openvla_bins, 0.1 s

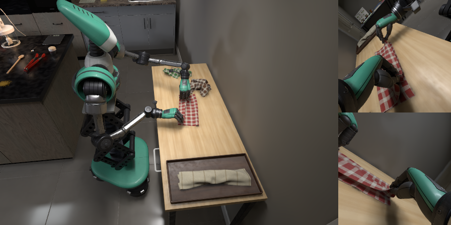R 80 41 1323, 71 53 46, 70 -48 -53, 0, tips 15 42 125, 22 50 126, 2 46 125, -13 47 122, -27 49 109. L 93 -112 1483, -1 71 70, 5 -70 71, 0, tips 16 -39 124, 21 -53 126, 5 -50 127, -13 -47 122, -28 -49 109. Base. Camera 1863, 0 -71 -70

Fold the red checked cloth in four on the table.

126 130 130 128 129 127 0 128 128 128 128 128 128 128 128 128 128 128 128 128 128 128 126 131 130 128 128 128 0 128 128 128 128 128 128 128 128 128 128 128 128 128 128 128 128 128 128
